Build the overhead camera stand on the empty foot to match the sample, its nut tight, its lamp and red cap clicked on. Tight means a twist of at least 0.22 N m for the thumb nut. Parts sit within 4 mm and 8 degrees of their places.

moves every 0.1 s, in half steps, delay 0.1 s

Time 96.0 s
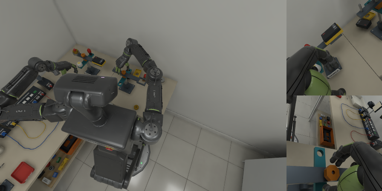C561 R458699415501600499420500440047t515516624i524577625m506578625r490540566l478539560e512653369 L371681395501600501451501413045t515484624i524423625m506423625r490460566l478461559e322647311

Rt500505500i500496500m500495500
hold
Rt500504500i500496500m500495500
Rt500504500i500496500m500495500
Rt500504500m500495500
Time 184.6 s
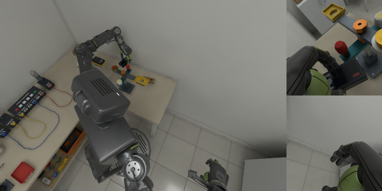C561 R572681253500600499565501576054t515513624i524581625m506581625r490540566l479539560e513658179 L457701451493599491423500564044t515484624i523425625m506425625r490458556l478458551e397654419

Re502500501 L502420492499536502500e537484516
L508428486499536502500
L522448469500536500500
L536470449500536500500
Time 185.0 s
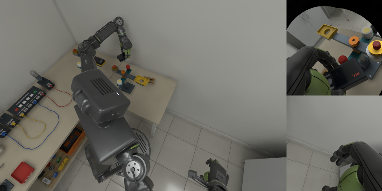C561 R572681253500600499565501576054t515513624i524581625m506581625r490540566l479539560e513658179 L459685449490599494444500583044t515484624i523425625m506425625r490457556l478458551e404651421

L544486433502538501500
L550496427502536501500
L552500424499536502500
Re502500501 L553502422497536501500e538498510
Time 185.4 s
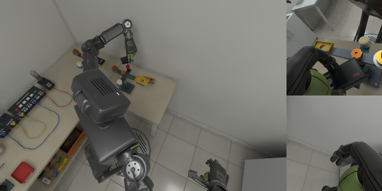C561 R572681253500600499565501576054t515513624i524581625m506581625r490540566l479539560e513658179 L469683435489599498468498595044t515484624i523425625m506425625r490457556l478458551e409651423

L554502425500536500500e545494509
L554500425500536500500
L552500424500536500500
L552500424500536500500
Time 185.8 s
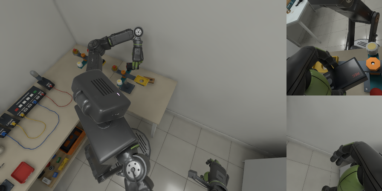C561 R572681253500600499565501576054t515513624i524581625m506581625r490540566l479539560e513658179 L480684419488599501496498600044t515484624i523425625m506425625r490457556l478458551e419651425

L551500425500536500500
L550498427498536499500
L541492436498536499500e566490496
L530486450500534500500e558478494
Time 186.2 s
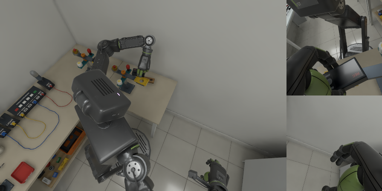C561 R572681253500600499565501576054t515513624i524581625m506581625r490540566l479539560e513658179 L492684403488599504523498597044t515484624i523425625m506425625r490457556l478458551e434652426

L517490470500530500500e542476494
L503500486500524500500e521476496
L497508496500514500500e508486498
L496512500e503494499
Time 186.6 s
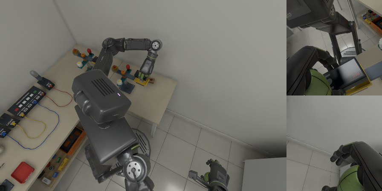C561 R572681253500600499565501576054t515513624i524581625m506581625r490540566l479539560e513658179 L495683397489599507543498590044t515484624i523425625m506425625r490457556l478458551e443647424

L497510501e500498500
L497508501
hold
hold
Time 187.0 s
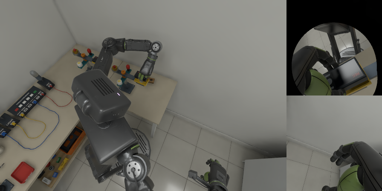C561 R572681253500600499565501576054t515513624i524581625m506581625r490540566l479539560e513658179 L495686397489599507544498590044t515484624i523425625m506425625r490457556l478458551e444646424

hold
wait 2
L495498502
hold
L495496502
